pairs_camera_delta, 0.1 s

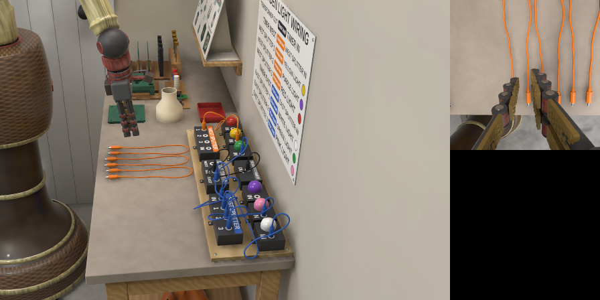R -284 -68 1529, 6 79 61, 13 60 -79, 19. Base. Camera 831, 5 -86 -51

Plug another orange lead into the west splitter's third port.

position x=-28 y=+21 z=+10 rotation rx=-5.8 ry=-4.2 rz=+5.6 | base forward=+0 left=+0 turn_left=+0.0
